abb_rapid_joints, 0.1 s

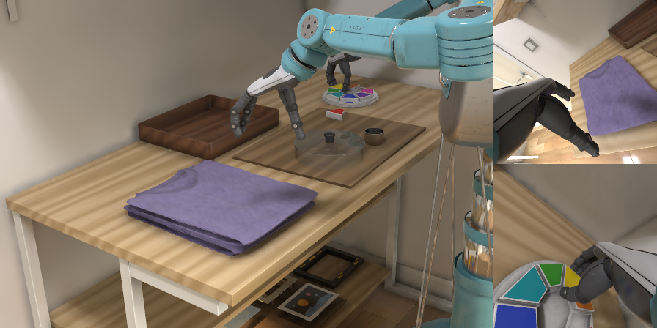R joints 45 62 -70 70 32 -37 73, 502 -545 30, 4 -3 -100, 82 -57 5, 36, tips 16 19 124, 22 70 125, 5 70 125. L joints 20 85 -25 123 57 -56 43, 430 390 234, 0 0 -100, -100 0 0, 96, tips 15 12 123, 21 -106 124, 4 -106 125. Torso joints 386. Base. Camera 55 1531 698, 32 -86 -40, -94 -33 -4
T_ROB_R: MoveAbsJ [44.8,61.9,-70.1,69.6,31.8,-36.8,73.5], vmax, fine, tool0;
T_ROB_R: g_MoveTo 35.5;
T_ROB_R: Set_thumb [15.7,19.3,124.2];
T_ROB_R: Set_index [21.5,69.7,125.3];
T_ROB_R: Set_middle [4.6,70.0,125.2];
T_ROB_L: MoveAbsJ [20.2,85.0,-24.9,122.7,56.7,-56.2,43.3], vmax, fine, tool0;
T_ROB_L: g_MoveTo 96.0;
T_ROB_L: Set_thumb [15.2,12.0,123.1];
T_ROB_L: Set_index [21.2,-105.7,124.2];
T_ROB_L: Set_middle [4.1,-106.2,125.3];
Set_torso [385.5];
Set_base [0.0,0.0,0.0];

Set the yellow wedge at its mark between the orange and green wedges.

T_ROB_R: MoveAbsJ [46.9,60.8,-71.1,66.4,38.7,-36.7,67.0], vmax, fine, tool0;
T_ROB_R: g_MoveTo 20.7;
T_ROB_R: Set_thumb [17.0,36.2,120.5];
T_ROB_R: Set_index [21.0,58.2,122.4];
T_ROB_R: Set_middle [3.8,63.6,123.3];
T_ROB_L: MoveAbsJ [20.3,84.8,-24.8,122.7,56.7,-56.3,43.3], vmax, fine, tool0;
Set_base [0.1,0.2,0.0];
